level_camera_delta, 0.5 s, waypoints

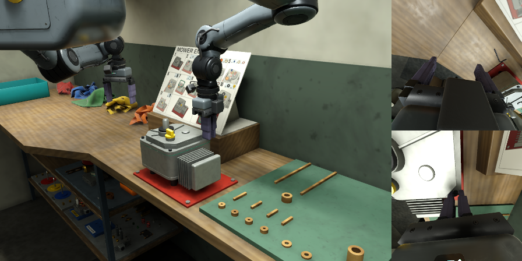R 27 376 995, 0 100 1, 67 -1 75, 12. L -304 328 1286, 0 100 0, 94 0 -34, 94. Base. Camera 521, -1 34 94, 100 4 0

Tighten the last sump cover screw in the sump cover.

R502498508500403500488 L500500500 B500500500
